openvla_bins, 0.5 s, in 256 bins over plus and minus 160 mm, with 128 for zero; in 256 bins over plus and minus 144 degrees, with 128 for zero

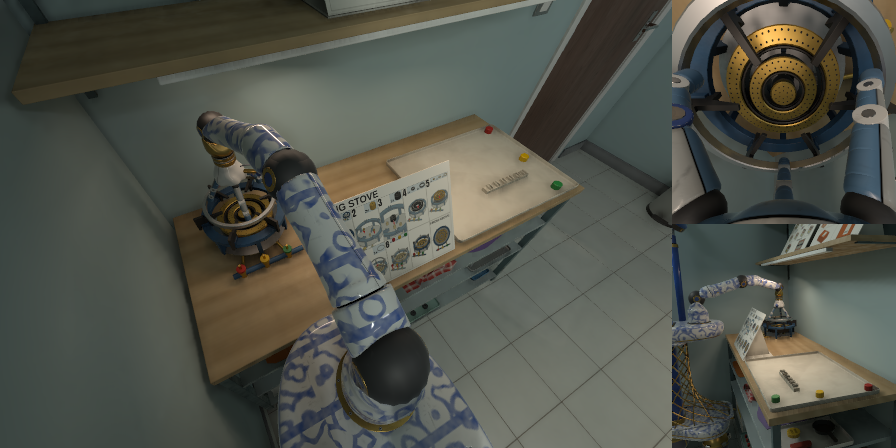R -302 -77 891, -1 63 77, -51 66 -55, 142, tips 0 -93 137, 80 46 143, -78 45 144. Base. Camera 1601, 0 -61 -79

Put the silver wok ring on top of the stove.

128 133 134 128 128 128 255 128 128 128 128 128 128 128 128 128 128 128 128
